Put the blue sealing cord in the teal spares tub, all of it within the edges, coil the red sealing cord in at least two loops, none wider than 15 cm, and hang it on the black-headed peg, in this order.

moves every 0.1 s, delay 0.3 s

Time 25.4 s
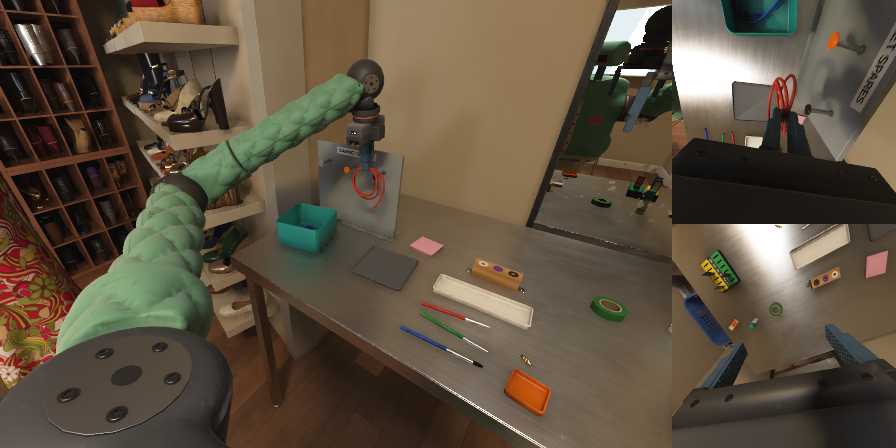C529 R642528371500600500433500574110e643493244 L520564437508599511560486578010e409566395

hold
hold
hold
hold
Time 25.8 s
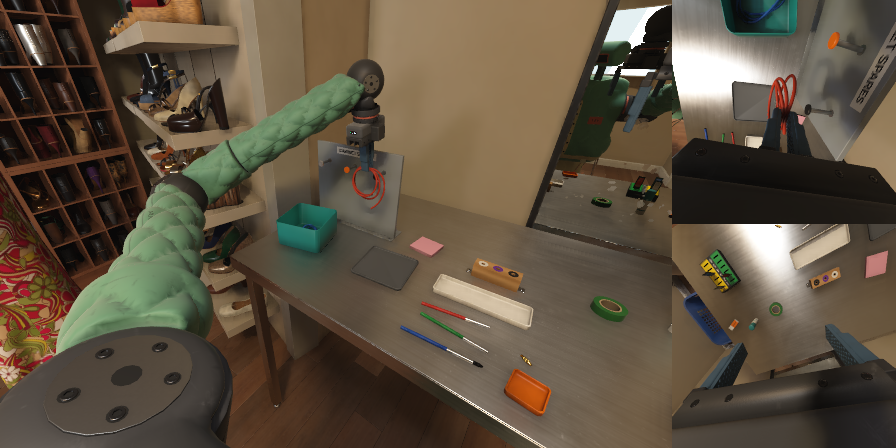C529 R642528371500600500433500574110e643493244 L520564437508599511560486578010e409566395

hold
hold
hold
hold
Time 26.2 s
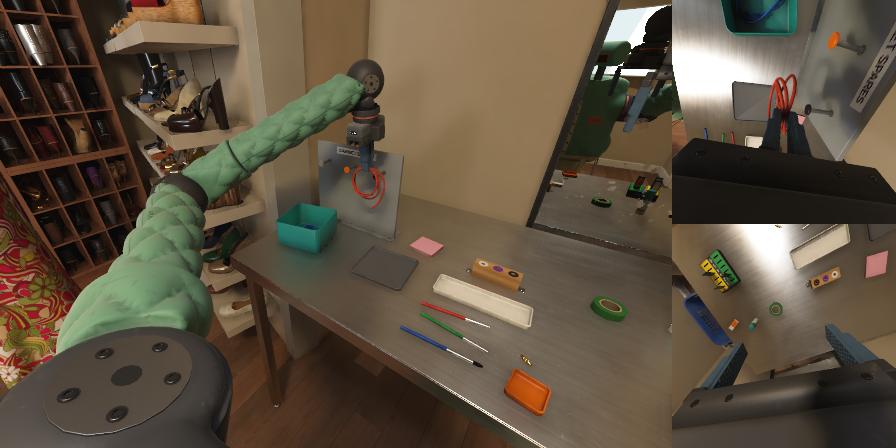C529 R642528371500600500433500574110e643493244 L520564437508599511560486578010e409566395

hold
hold
L502498501
L505498504
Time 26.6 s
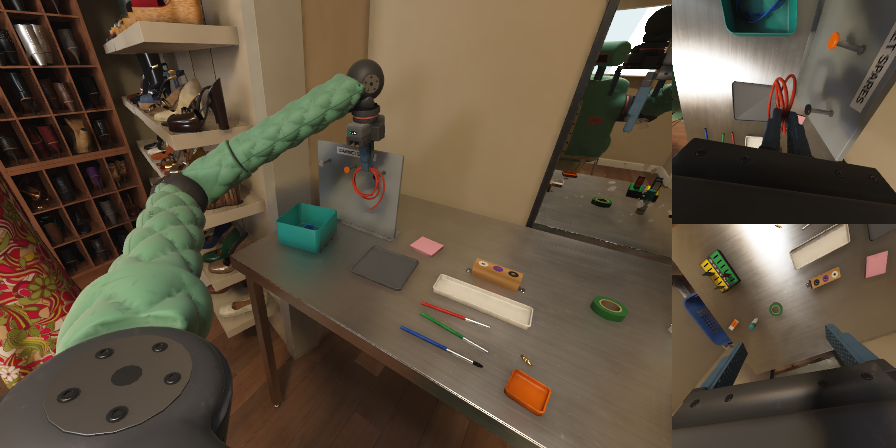C529 R642528371500600500433500574110e643493244 L520564437508599511560486578010e409566395

L509499510
L513500514e519501507
L515500516e518494507
L515499517
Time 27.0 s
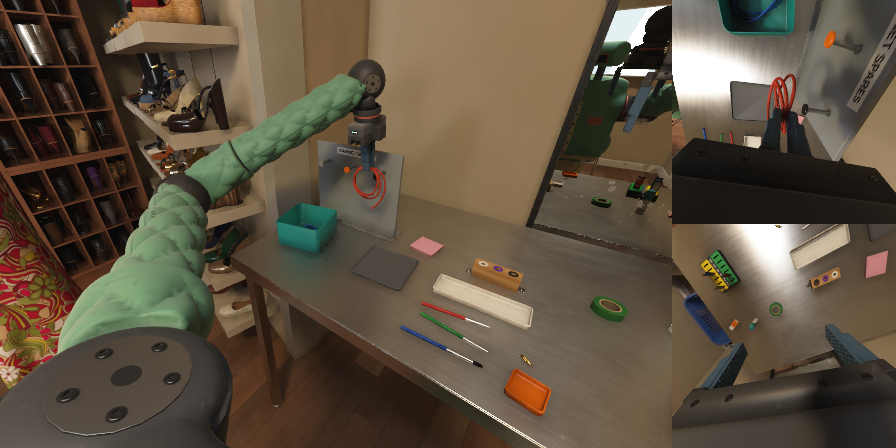C529 R642528371500600500433500574110e643493244 L522564439508599511560486579010e410566395

L514500516
L513501515
L509503510
L505505505
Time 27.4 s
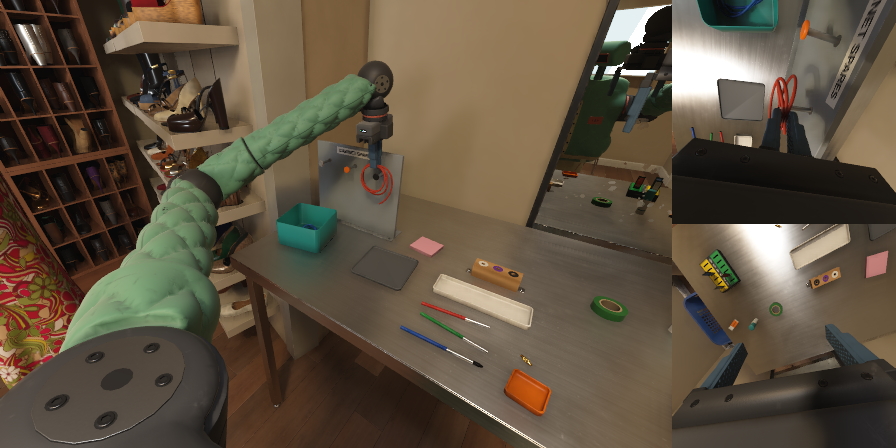C529 R642528371500600500433500574110e643493244 L528565447508599511560486579010e416564398

L502507502
L501507500
L500504499
L500502498500500500510
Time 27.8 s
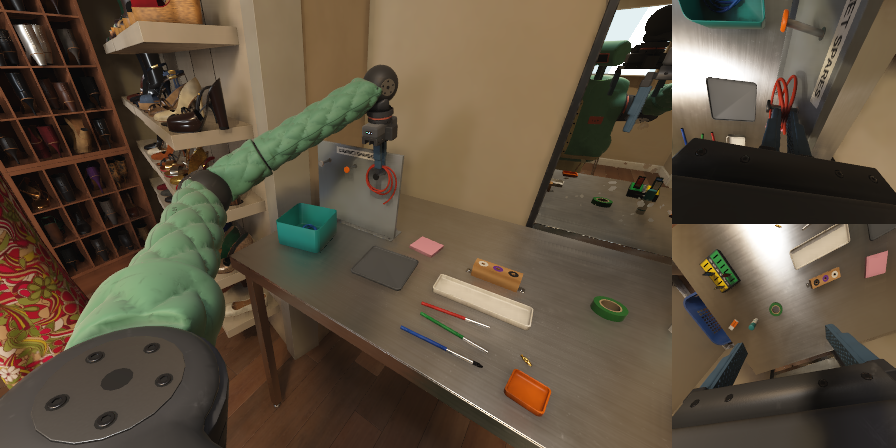C529 R642528371500600500433500574110e642493244 L531567451508599511560486578010e421565399

L500500498500500500509
hold
hold
hold
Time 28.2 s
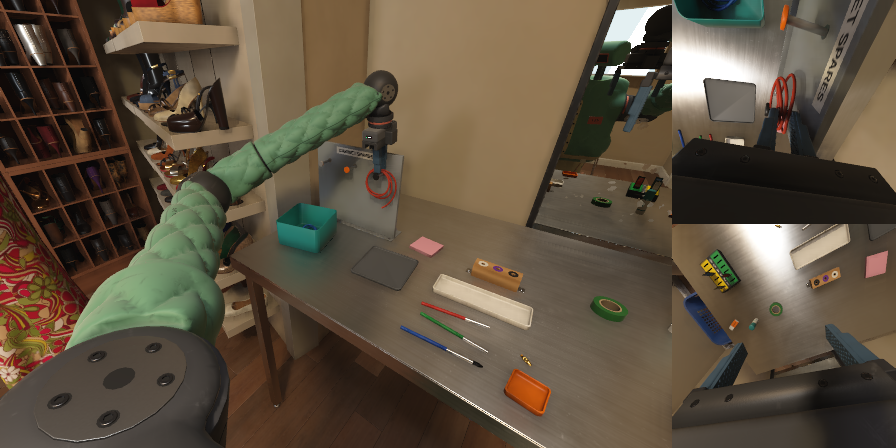C529 R642528371500600500433500574110e643493244 L532570451508599511560486579020e421566399

hold
hold
hold
hold
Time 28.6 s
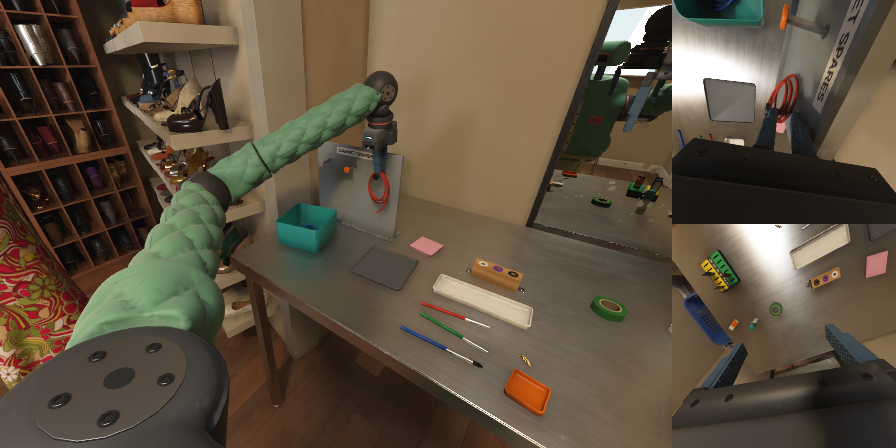C529 R642528371500600500433500574110e643493244 L531570451508599511560486578019e421566399

L500494498
L499489497
L497481495
L494474491e502489501
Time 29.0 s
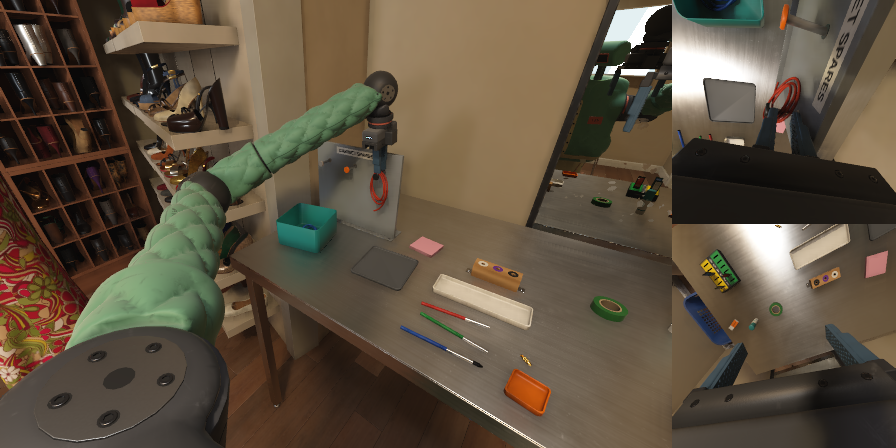C529 R642528371500600500433500574110e642493244 L531570451508599511560486578019e421566399

L490468486e497481500
L485465480500500500531e491481498
Re496507512 L481468475e488484496
L478469471500500500540e486487495
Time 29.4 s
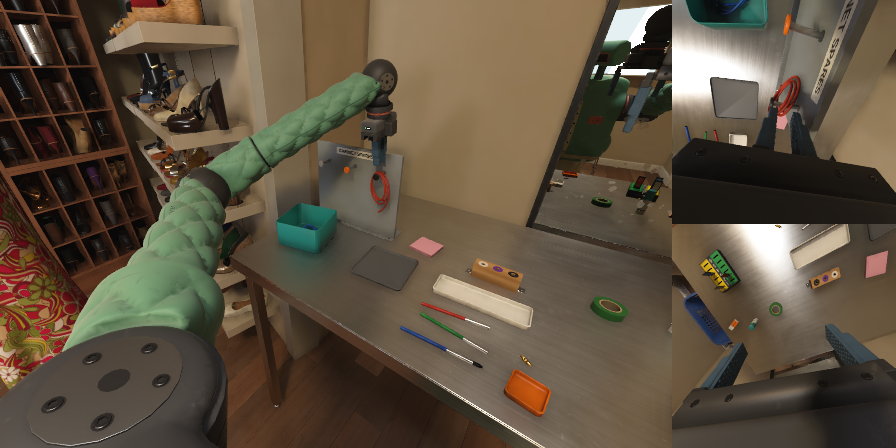C529 R642528371500600500433500574110e642494244 L530562449508599511560486578019e421564399

L478473470500500500540e487492495
L479476470499500500540e487496495
L484482477499500500521e493497497
L489488484
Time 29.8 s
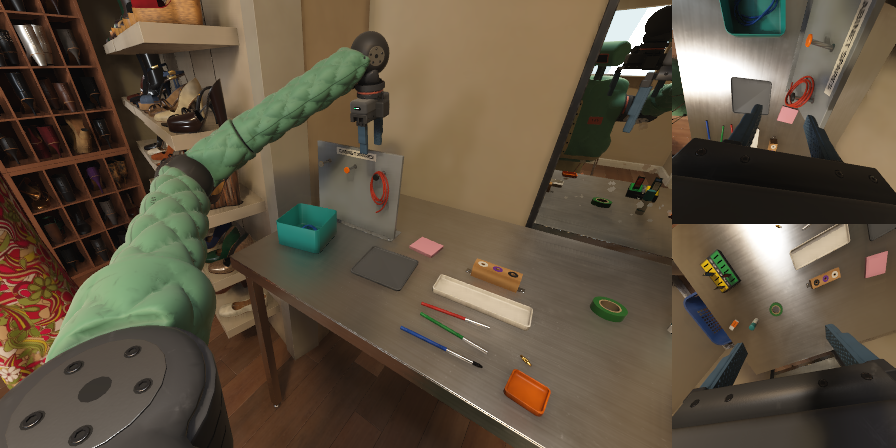C529 R642528371500600500433500574110e643493244 L521549439509599512560485578069e413556397

L495494492
hold
hold
hold
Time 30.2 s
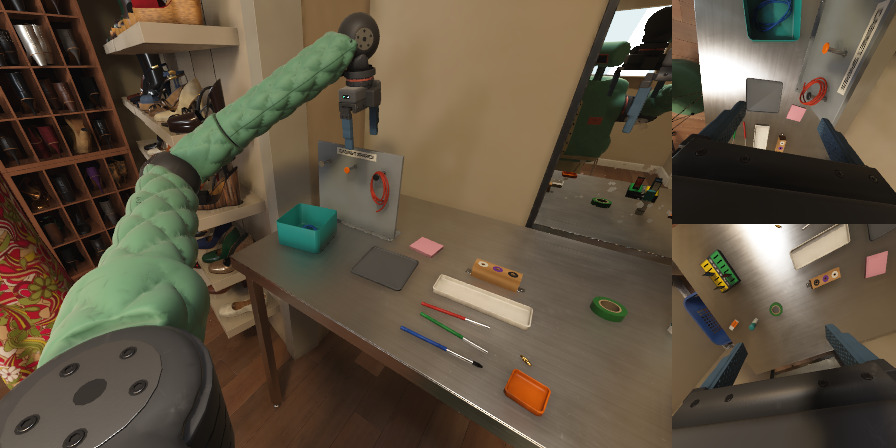C529 R642528371500600500433500574110e643493245 L515543431509599511560486578100e408554395

hold
hold
hold
hold
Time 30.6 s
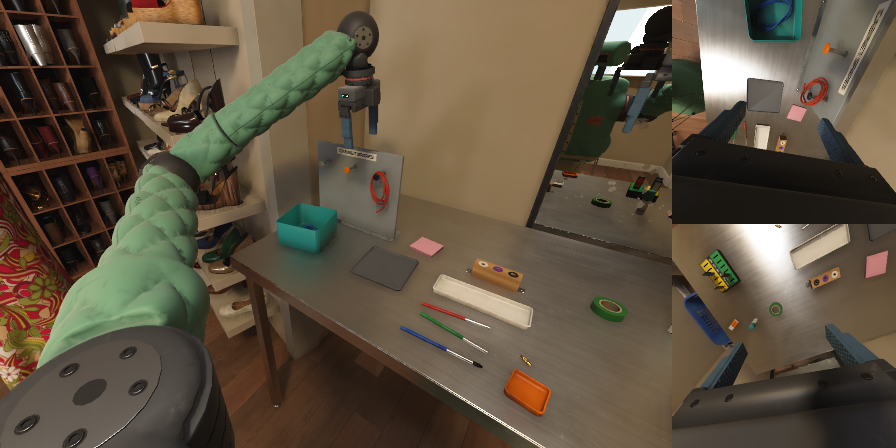C529 R642528371500600500433500574110e643493244 L515543431508599511560486579100e407554394

hold
hold
hold
hold
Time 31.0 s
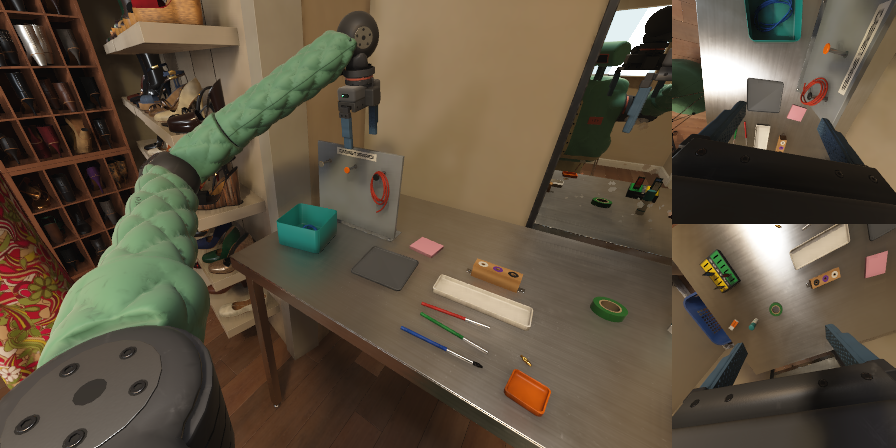C529 R642528371500600500433500574110e643493244 L515543431508599511560486579100e407554394

hold
